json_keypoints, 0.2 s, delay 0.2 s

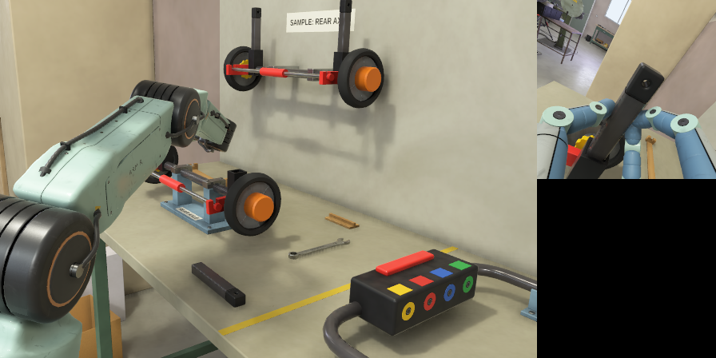R 459 721 222, -7 100 -1, 100 7 0, 15, tips 0 -22 146, 5 12 141, -5 12 141. Base. Camera -113 -547 422, 57 78 -25, 81 -58 2
{"arm": {"points": [466.9, 601.5, 223.8, 441.1, 720.0, 222.5, 476.2, 722.4, 222.4], "thumb": [0.0, -21.9, 145.7], "index": [4.8, 11.5, 140.9], "middle": [-4.9, 11.5, 141.5]}, "base": [0.0, 0.0, 0.000]}

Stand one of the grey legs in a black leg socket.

{"arm": {"points": [466.8, 601.4, 224.4, 436.0, 719.6, 223.5, 481.2, 722.7, 223.4], "thumb": [0.0, -30.3, 146.3], "index": [13.1, 15.4, 142.6], "middle": [-13.6, 15.8, 143.2]}, "base": [0.1, 0.0, 0.000]}
